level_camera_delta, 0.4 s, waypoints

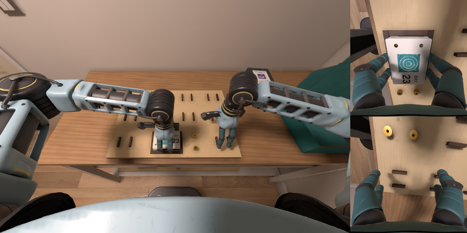R 174 450 237, 0 100 0, -14 0 99, 112, tips 19 -65 131, 19 65 131, -19 66 131, -19 -66 131. L -36 483 210, 0 100 0, 1 0 100, 72, tips 19 44 131, 19 -44 131, -19 -44 131, -19 45 132. Base. Head 0 56. Camera 534, 0 83 56, 100 0 0

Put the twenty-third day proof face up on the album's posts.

R500500500500500500500t500499500i500500500m500500500r500500500 L500507500500500500485t500492500i500513500m500511500r500488500 B500500500
